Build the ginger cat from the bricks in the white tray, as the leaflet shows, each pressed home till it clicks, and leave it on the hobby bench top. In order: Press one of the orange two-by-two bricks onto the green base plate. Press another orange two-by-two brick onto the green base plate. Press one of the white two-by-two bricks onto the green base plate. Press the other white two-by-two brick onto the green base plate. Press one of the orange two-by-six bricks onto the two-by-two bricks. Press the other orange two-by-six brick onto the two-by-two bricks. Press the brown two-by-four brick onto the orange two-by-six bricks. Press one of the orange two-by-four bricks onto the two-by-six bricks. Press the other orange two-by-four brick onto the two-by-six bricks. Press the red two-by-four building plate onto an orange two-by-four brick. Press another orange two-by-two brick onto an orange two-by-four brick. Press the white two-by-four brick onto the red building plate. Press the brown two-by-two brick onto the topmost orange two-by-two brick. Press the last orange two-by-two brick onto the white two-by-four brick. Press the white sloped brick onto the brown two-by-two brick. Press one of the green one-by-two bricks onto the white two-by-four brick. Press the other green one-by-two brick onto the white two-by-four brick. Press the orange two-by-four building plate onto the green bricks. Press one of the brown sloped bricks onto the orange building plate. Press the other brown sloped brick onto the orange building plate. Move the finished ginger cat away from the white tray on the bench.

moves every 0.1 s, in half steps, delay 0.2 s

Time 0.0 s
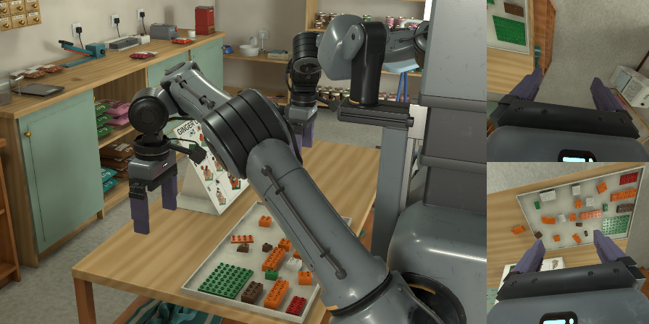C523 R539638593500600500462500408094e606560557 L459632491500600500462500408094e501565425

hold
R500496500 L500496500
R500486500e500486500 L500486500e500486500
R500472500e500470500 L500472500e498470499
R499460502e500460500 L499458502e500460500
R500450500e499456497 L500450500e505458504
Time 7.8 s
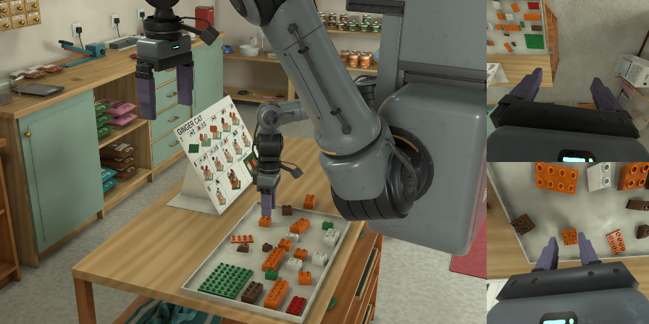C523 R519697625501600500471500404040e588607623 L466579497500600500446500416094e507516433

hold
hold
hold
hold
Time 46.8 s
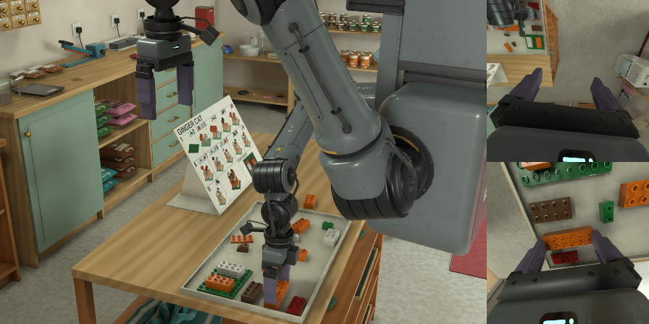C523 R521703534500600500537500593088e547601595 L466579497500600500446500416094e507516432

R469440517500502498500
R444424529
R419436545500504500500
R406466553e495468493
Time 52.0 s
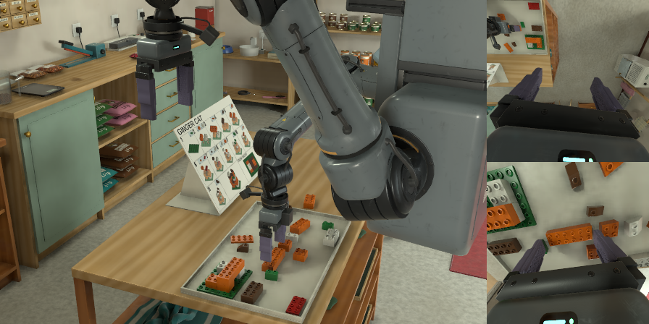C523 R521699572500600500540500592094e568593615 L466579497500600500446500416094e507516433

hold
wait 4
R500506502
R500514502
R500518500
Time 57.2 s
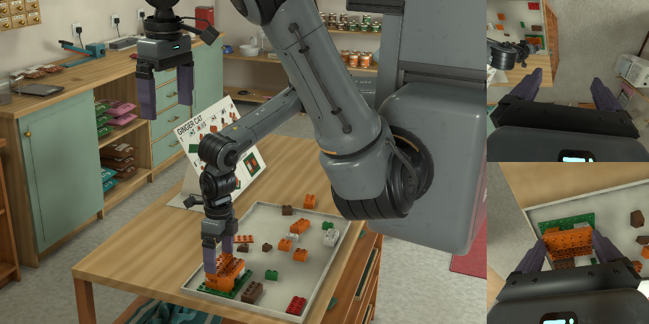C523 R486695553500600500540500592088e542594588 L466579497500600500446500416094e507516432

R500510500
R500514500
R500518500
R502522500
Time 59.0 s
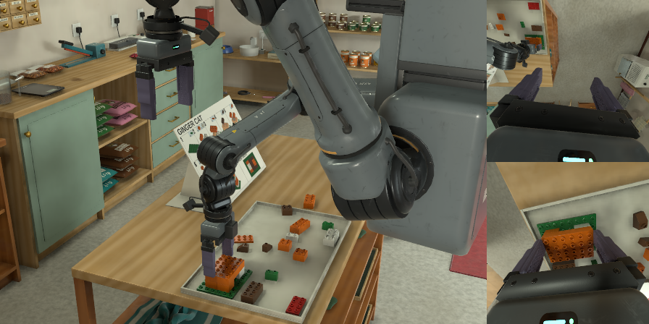C523 R486696552500600500539500592094e542594588 L466579497500600500446500416094e507516432

R517486485500462500460
R526494478500444500460
R533498475500430500460e500474498
R535500472500422500500e497468493
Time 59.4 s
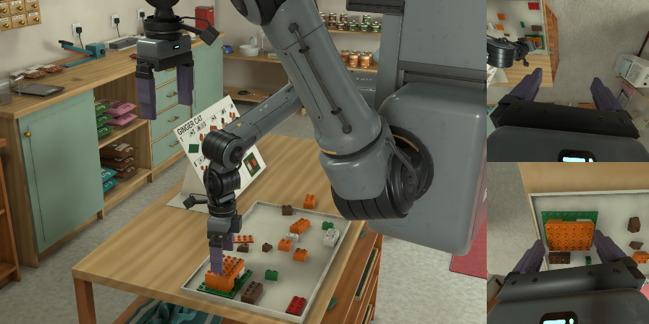C523 R490692550500600500511500599094e543590589 L466579497500600500446500416094e507516432

R536500470500420500460e497474493
R538500468500422500464e497478493
R538500468500422500500
R535500472500422500500
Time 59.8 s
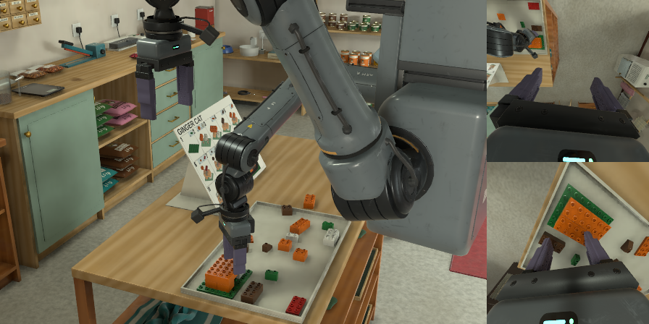C523 R498692543500600500453500588050e542584588 L466579497500600500446500416094e507516432

R533500473500428500500
R526502478500444498500
R517502483500458498500
R510508492500476500500
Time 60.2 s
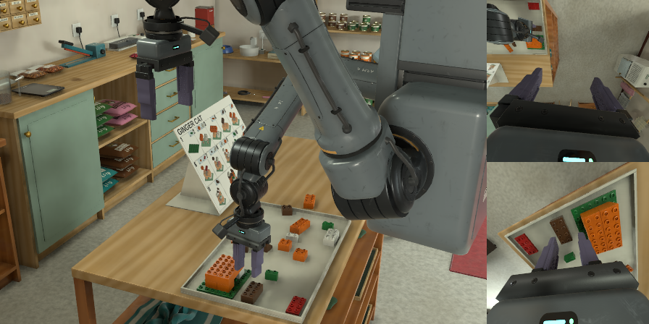C523 R505692537500600500414500552039e541580585 L466579497500600500446500416094e507516432

R505514497500490500500
R502512498
hold
R500510500
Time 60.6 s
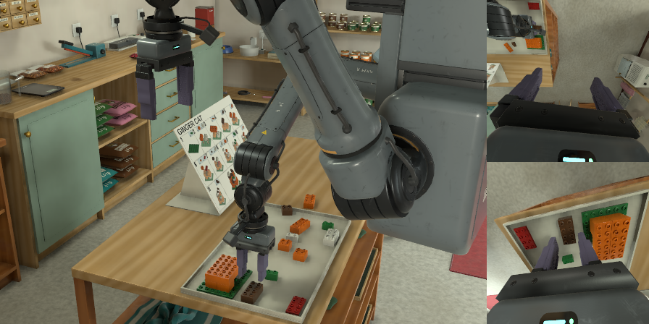C523 R507695536500600500409500541039e540580584 L466579497500600500446500416094e507516432

R500520500
R500524500
R500522502
hold
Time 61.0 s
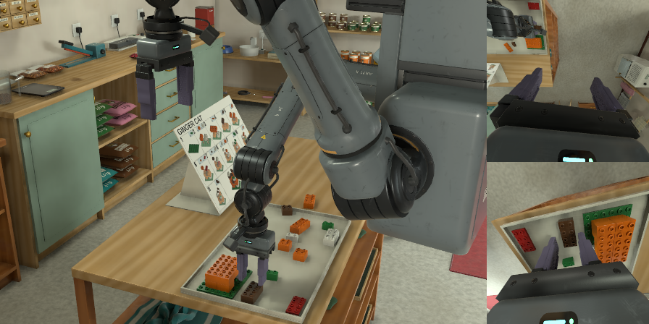C523 R507699536500600500409500541039e540583584 L466579497500600500446500416094e507516432

R500504500
hold
hold
hold
hold
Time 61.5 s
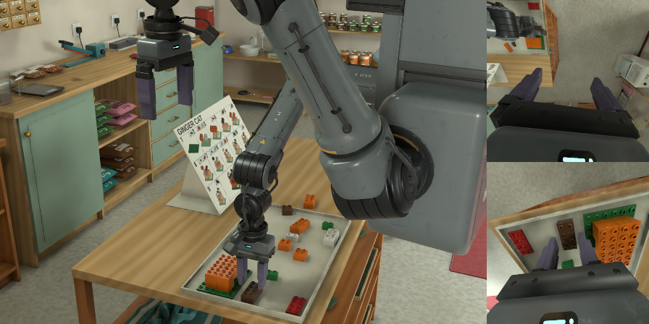C523 R507700536500600500409500541039e539584584 L466579497500600500446500416094e507516432

hold
R500506500
R500512500
R500520500
R500528500
R502524500
R500516500
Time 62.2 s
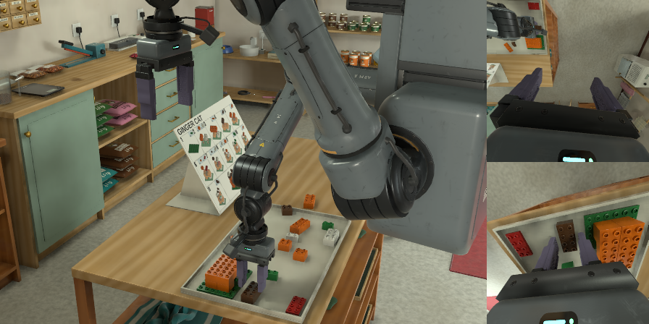C523 R507704536500600500409500541039e539587583 L466579497500600500446500416094e507516432

hold
hold
R500500500500500500460
hold
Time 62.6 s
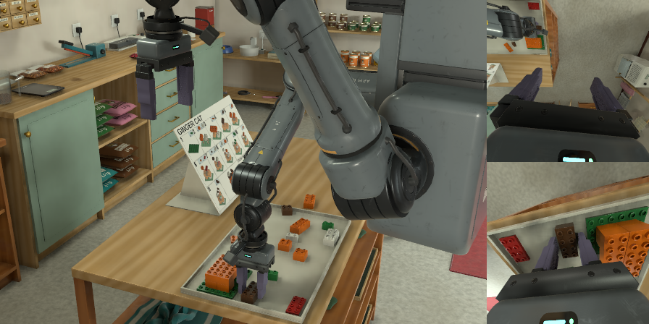C523 R507706536500600500409500541039e539589582 L466579497500600500446500416094e507516432

hold
hold
hold
hold
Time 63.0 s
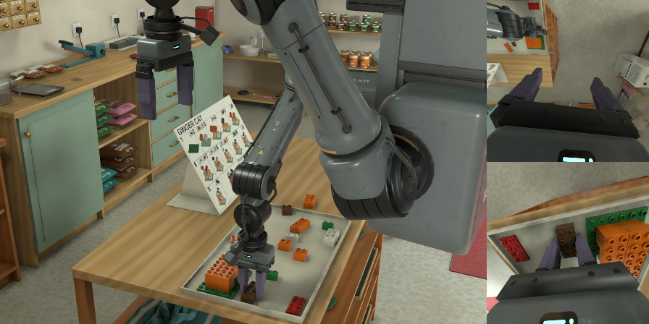C523 R507706536500600500409500541030e539589582 L466579497500600500446500416094e507516432

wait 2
R500484502500502500500
R498466502500506500500
R493440507500518500500
R488422512500534500500
R480430521500554500500e515462519
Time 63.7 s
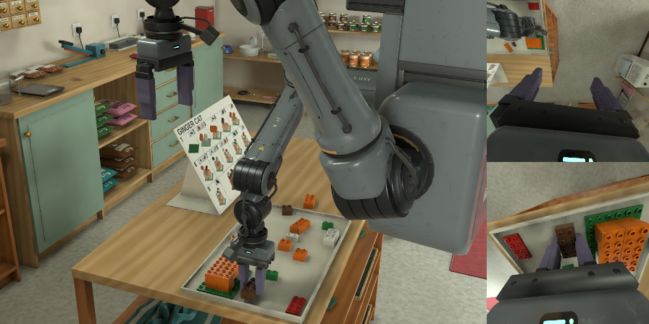C523 R506701536500600500411500545030e540584584 L466579497500600500446500416094e507516432

R474452524500570500500
R471474525500578500500
R471492527500580500500
R471502527500582500500
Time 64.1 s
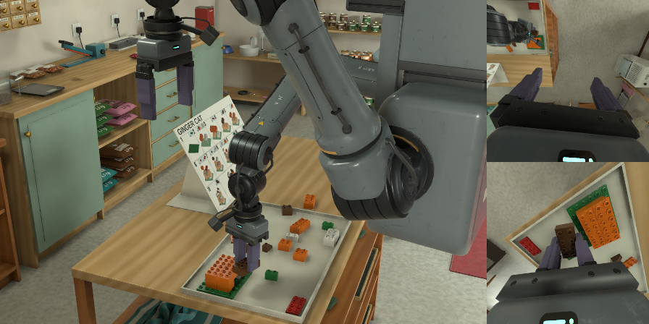C523 R501687541500600500439500579030e543580589 L466579497500600500446500416094e507516432

R469502527500582500500
R469500525500580500500
R471500525500574500500
R478510521500560500500
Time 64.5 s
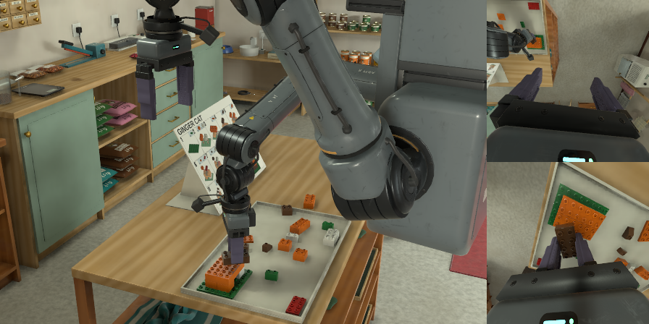C523 R495687547500600500498500600030e544585591 L466579497500600500446500416094e507516432

R485518516500544500500
R490522508500526500500
R495522503502510500500
R500514500
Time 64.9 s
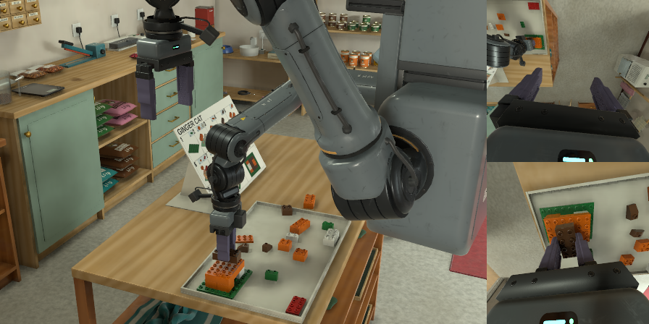C523 R490690551500600500538500592030e544590591 L466579497500600500446500416094e507516432

R500504500500500502500
hold
hold
hold
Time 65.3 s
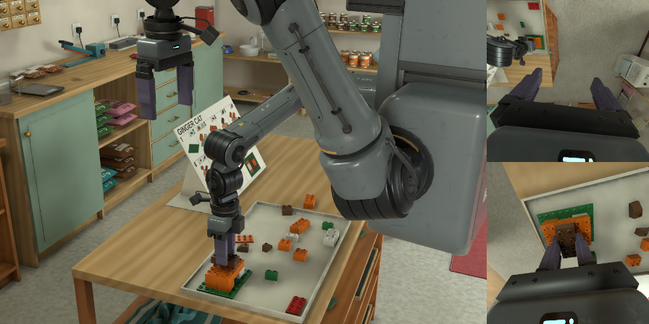C523 R490692551500600500540500591030e544592591 L466579497500600500446500416094e507516432

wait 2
R500504500
R500508500
R500510498
R500510500
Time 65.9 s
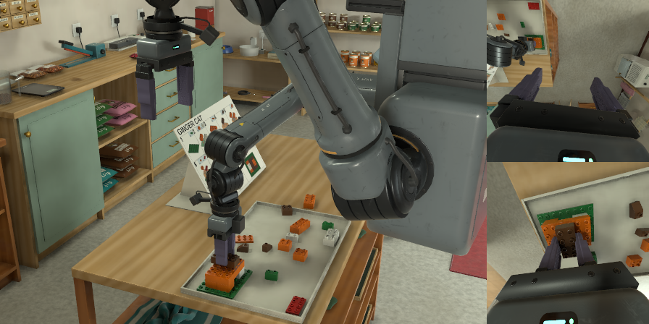C523 R490693551500600500540500591030e543592591 L466579497500600500446500416094e507516432

R500510500
R500512500
R500516500
R500520500
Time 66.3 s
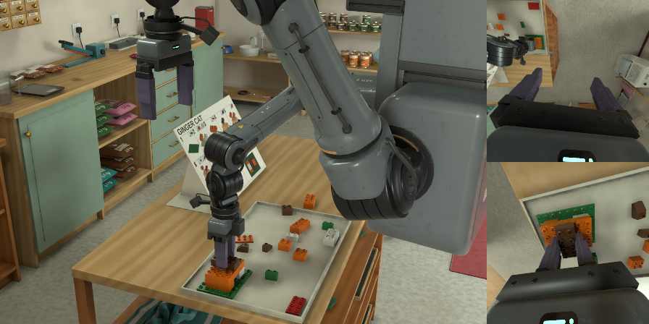C523 R490694551500600500540500592030e543593590 L466579497500600500446500416094e507516432

R500526500
R502522500
R502522500
hold
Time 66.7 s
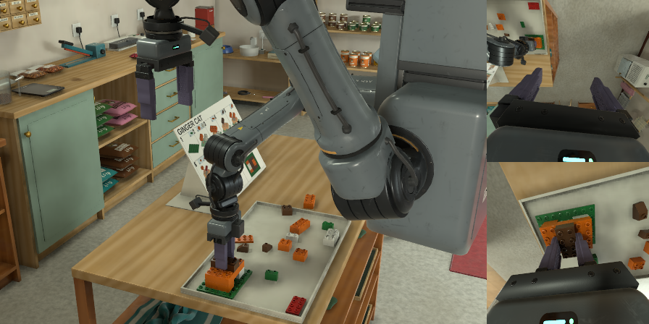C523 R490695551500600500540500591030e543593590 L466579497500600500446500416094e507516432

hold
R500512500
R500502500500500500510e496494497
R500500500500500500508
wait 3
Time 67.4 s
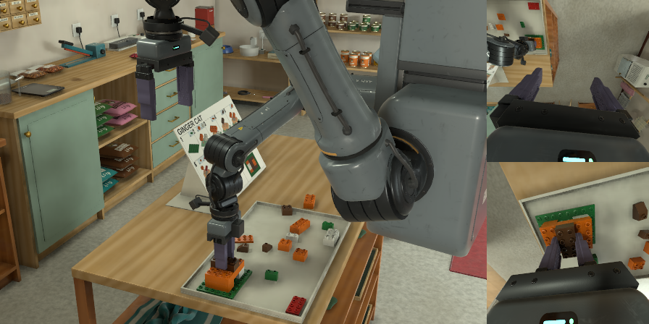C523 R490695551500600500540500591030e543593590 L466579497500600500446500416094e507516433

hold
hold
hold
R500486500
R502472502
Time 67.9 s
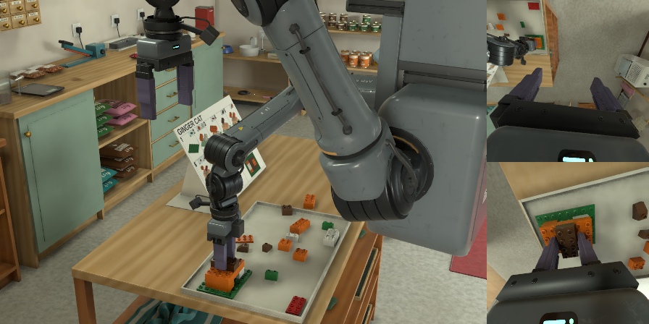C523 R490695551500600500540500591038e543593590 L466579497500600500446500416094e507516433

R508456512
R520450526500502500500
R536466549500506500500
R553486570500508500533
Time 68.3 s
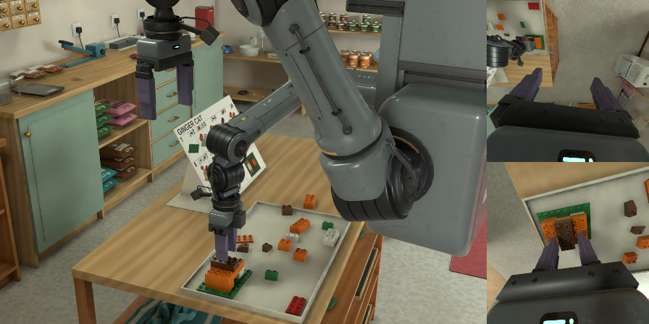C523 R492686554500600500541500591038e546587594 L466579497500600500446500416094e507516433

R565496584500508498500
R568498589500508498500
R572502591500508500500e580486565
R573502594500510500500e589488562
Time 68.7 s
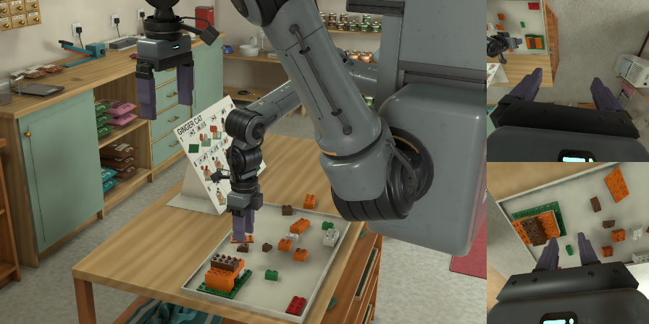C523 R505684571500600500547500588042e560585609 L466579497500600500446500416094e507516433

R571500593500510500500e590494554
R573502592500508498500e593498548
R571502593500508500500e591498538
R572508591500510500500e592502532
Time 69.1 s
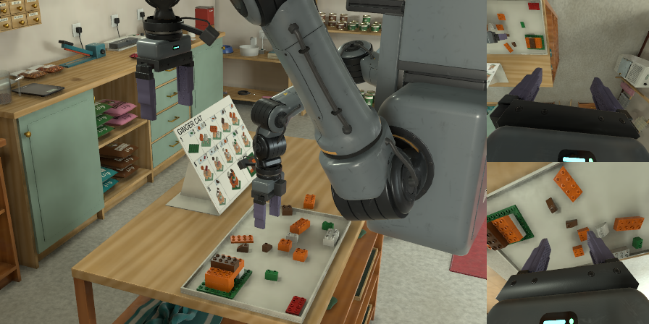C523 R524685594500600500553500585071e581583622 L466579497500600500446500416094e507516432

R570522591500510500500e587510525
R566540586500508500500e572518516
R555554570500508498500
R540558552
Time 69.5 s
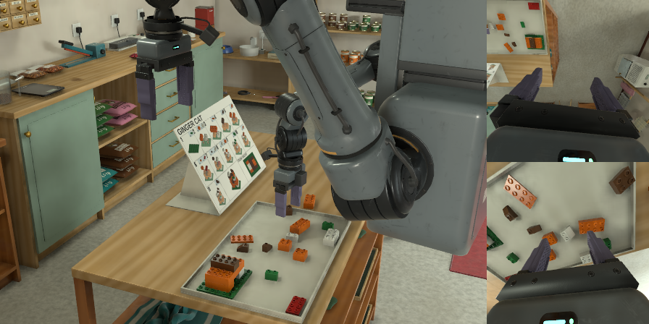C523 R537689612500600500558500581071e600585628 L466579497500600500446500416094e507516432

R524544528500502500500
R510526514
R501512504
R500504500
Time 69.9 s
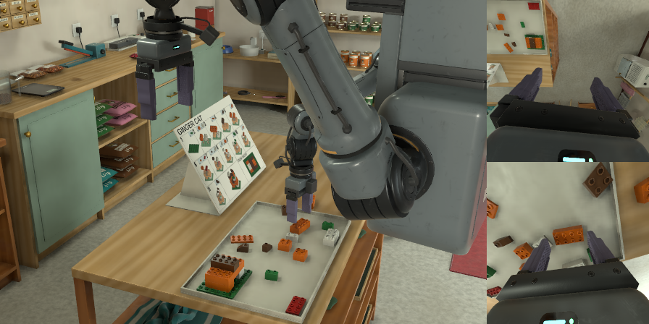C523 R543699619500600500560500580071e604589628 L466579497500600500446500416094e507516432

hold
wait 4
R500506502
R500514502
R500524500
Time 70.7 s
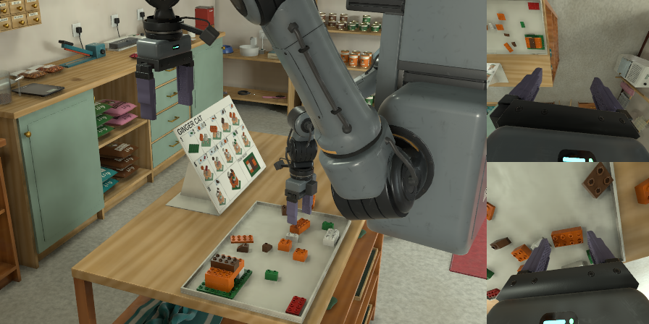C523 R543700619500600500560500580071e604590628 L466579497500600500446500416094e507516432

R500528500
R500524500
R500516500
R498508500
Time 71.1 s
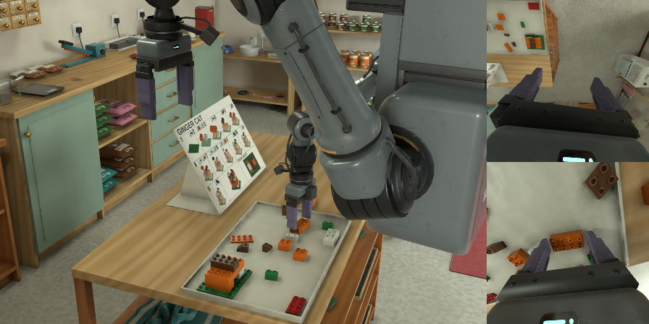C523 R543705620500600500560500580071e602593628 L466579497500600500446500416094e507516432

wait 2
R500500500500500500460
R500500500500500500460
R500500500500500500460
hold
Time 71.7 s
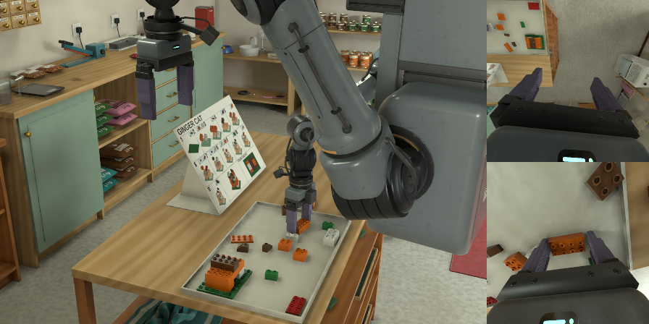C523 R543706620500600500560500580071e602593628 L466579497500600500446500416094e507516432

R502500500500500500460
R502500500500500500490
R500500500500500500490
R498500500500500500490
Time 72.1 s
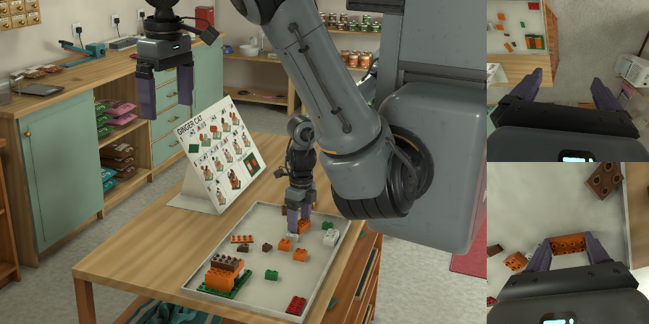C523 R543706620500600500560500580062e602593628 L466579497500600500446500416094e507516432

hold
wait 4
R500484500
R500462498
R492434490500492500500
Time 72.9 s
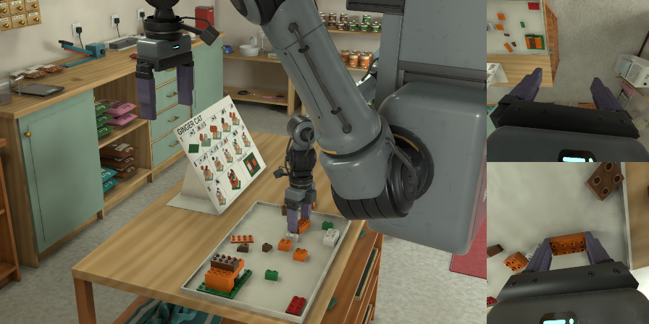C523 R543706620500600500560500580062e602593628 L466579497500600500446500416094e507516432

R482416475500482500500e502454500
R462424451500466500500
R446444426500450498500
R433472405500440498500
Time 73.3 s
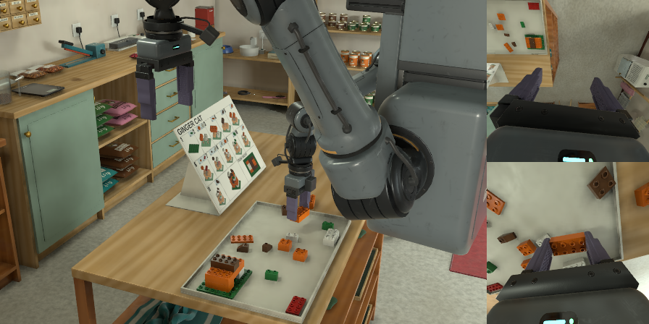C523 R538689614499600500548500588062e602584628 L466579497500600500446500416094e507515432

R426490398500434500500
R423500395498432500500e393492459
R423500395498430500500e395488451
R425500396500430500500e396492442
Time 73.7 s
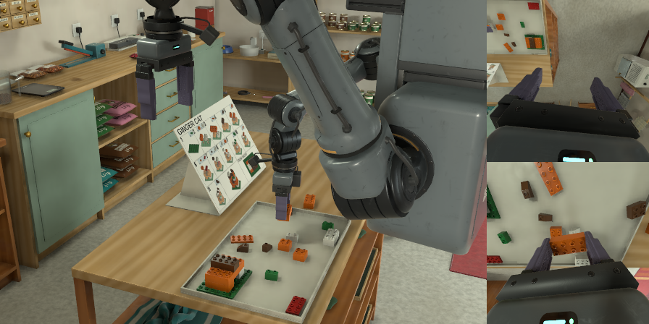C523 R525685595500600500507500600062e580582621 L466579497500600500446500416094e507516433

R423500395500432502500e400492432
R425500396500432502500
R425498396500430500500
R425500396500432500500
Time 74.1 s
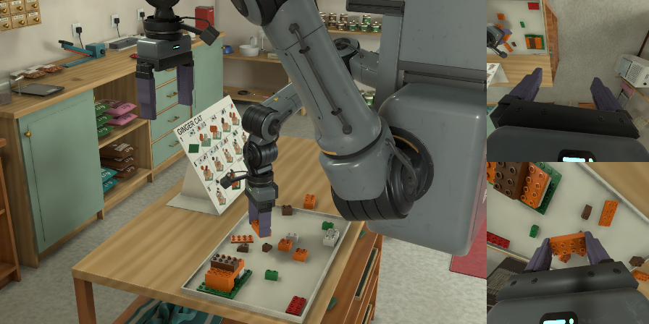C523 R506685569500600500449500586062e558580606 L466579497500600500446500416094e507516433

R426500398500434500500
R438500414500444500500
R452502435498456502500
R472508463498474502500
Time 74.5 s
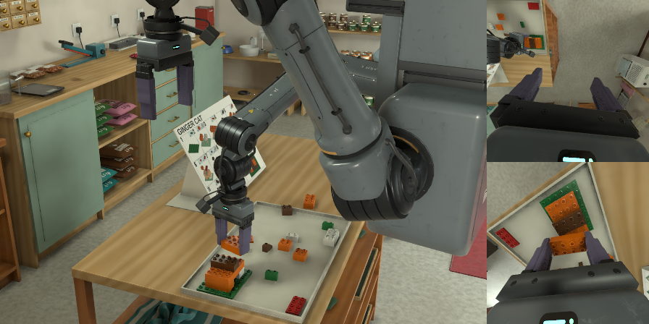C523 R490685547501600501414500552062e541580586 L466579497500600500446500416094e507516433

R489514484500490500500
R497510495500496500500
hold
hold
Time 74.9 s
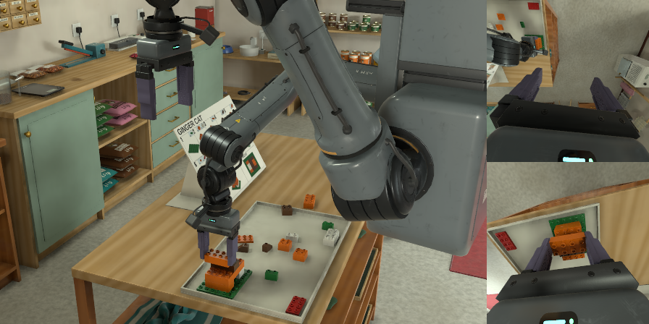C523 R486688542501600500409501540062e538581580 L466579497500600500446500416094e507516433

hold
hold
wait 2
R500510502
R502520502
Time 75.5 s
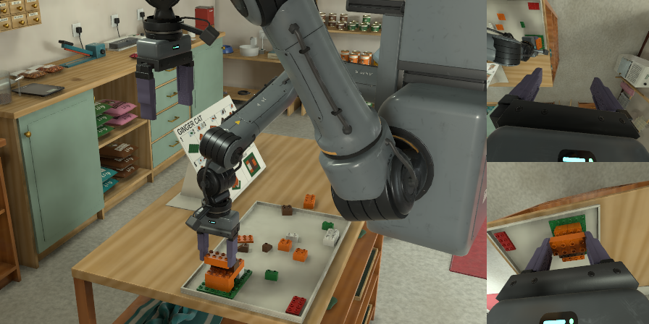C523 R486688542500600500408500540062e538581580 L466579497500600500446500416094e507516433

R502522502
R501520504
R502518502
R502514500
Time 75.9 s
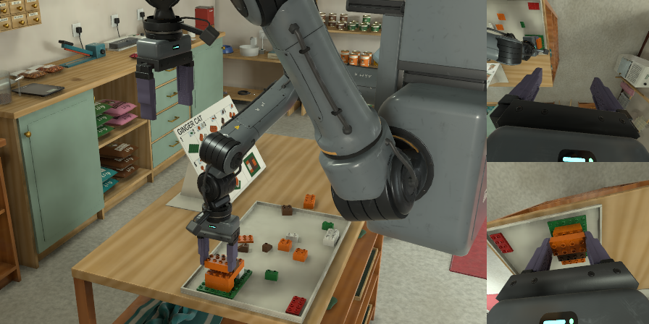C523 R486692542500600500408500540062e538584580 L466579497500600500446500416094e507516433

R500508500
R500508500
R500508500
R500510500
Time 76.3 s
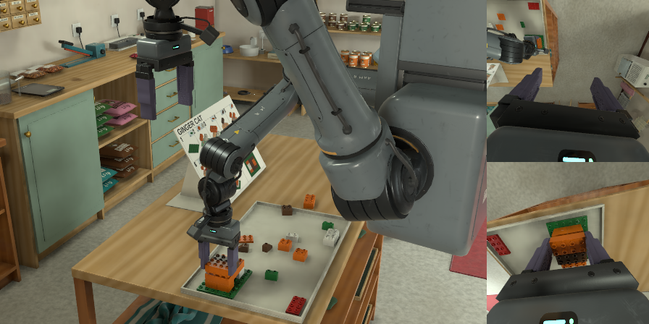C523 R486694543500600500408500540062e537586580 L466579497500600500446500416094e507516433

R500514500
R500518500
R500522500
R500524500
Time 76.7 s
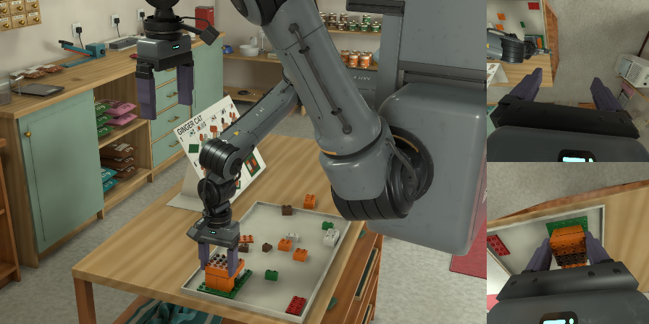C523 R486695543501600500408501540062e537586579 L466579497500600500446500416094e507516433

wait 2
R500510500
R500502500500500502510
R500500500500500502508
hold
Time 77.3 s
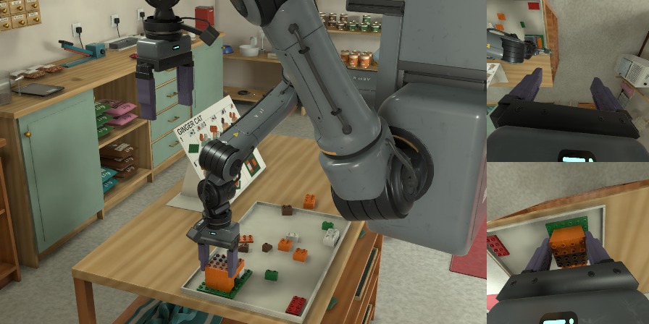C523 R486695543501600500409501540062e537586579 L466580497500600500446500416094e507516433

hold
hold
hold
hold
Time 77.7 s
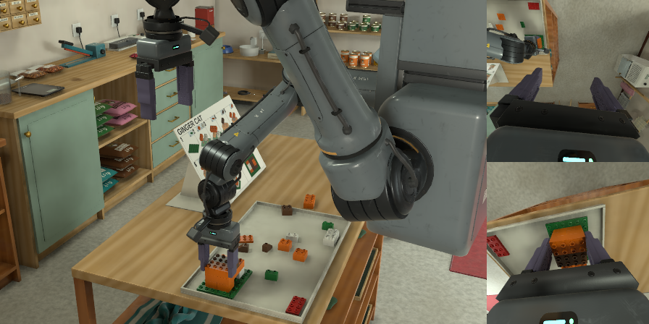C523 R486695542500600500409500540070e537586580 L466579497500600500446500416094e507516433

hold
R500484500
R502468502
R507454517500506500500
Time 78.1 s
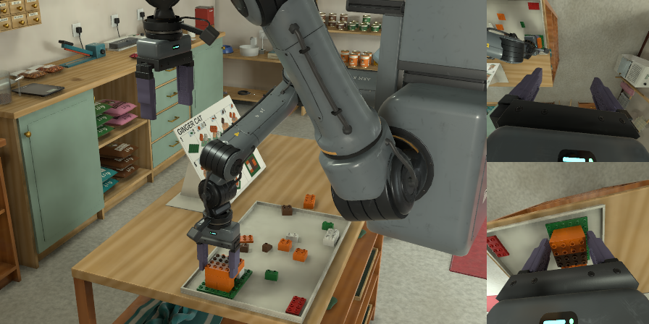C523 R486694542500600500408500540070e538585580 L466579497500600500446500416094e507516433

R520450536500512500500
R536466563500520498500
R550488586500528498500
R560498602500534500500e563486582
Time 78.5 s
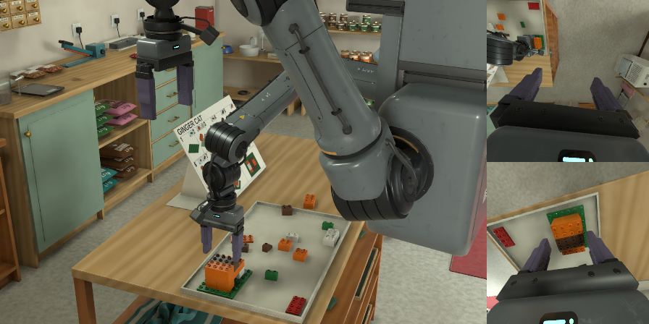C523 R492684553500600500414500551070e543579589 L466579497500600500446500416094e507516433

R561500608500536500500
R563500608500536500500
R565502609500536500500
R563500608500534500500
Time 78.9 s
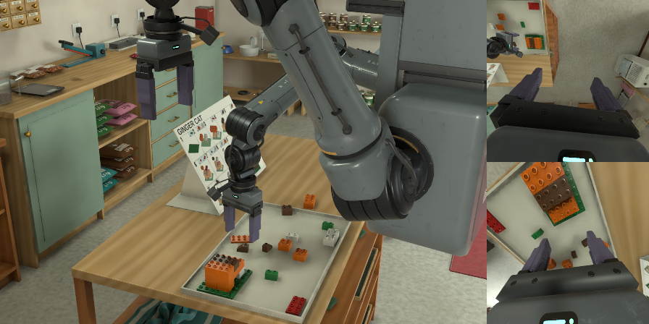C523 R506684577500600500431500573070e559577607 L466579497500600500446500416094e507516432

R562500610500536498500
R563502608500536498500
R563502608500536500500e586498541
R562500610500536500500e585504535
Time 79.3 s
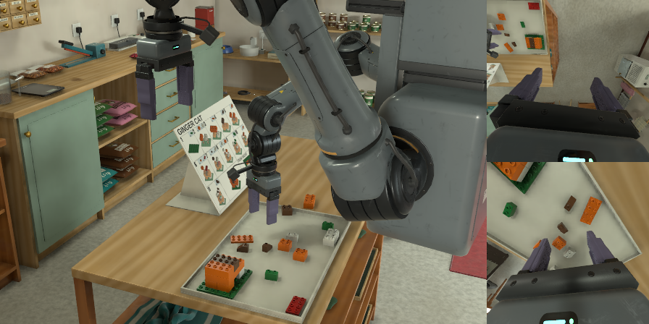C523 R520685601500600500454500589070e578578620 L466579497500600500446500416094e507516432

R562498610500536500500e588520531
R565502609500536500500
R563502608500536500500
R563500608500536498500
